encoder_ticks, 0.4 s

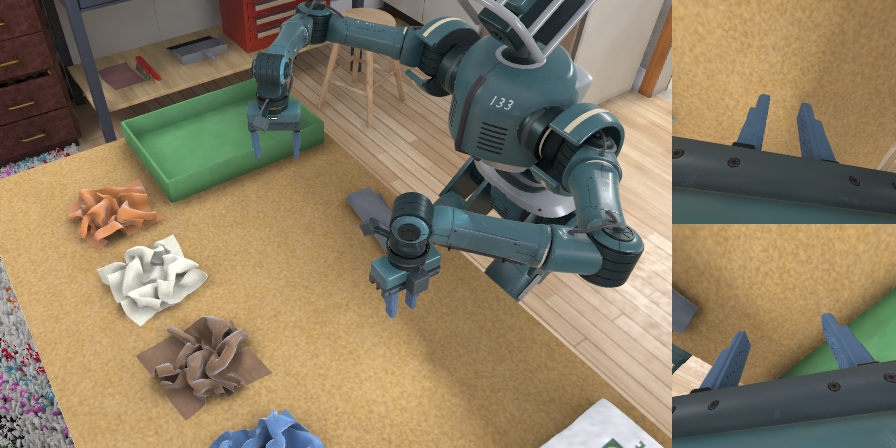R joints 101 46 -90 94 -82 98 -11, 484 -229 144, -1 -1 -100, 87 -50 0, 76. L joints 102 50 -93 91 -82 97 -49, 495 274 143, 0 0 -100, -100 0 0, 30. Torso joints 274. Base. Camera 951 816 999, -37 -62 -69, -86 51 1
3193,2572,1026,3121,1116,3162,1918,76,3212,2620,994,3085,1117,3149,1491,30,274,0,0,2048

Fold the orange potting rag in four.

3192,2573,1026,3120,1116,3161,1918,76,3212,2620,994,3085,1117,3149,1491,30,274,14,-48,2049
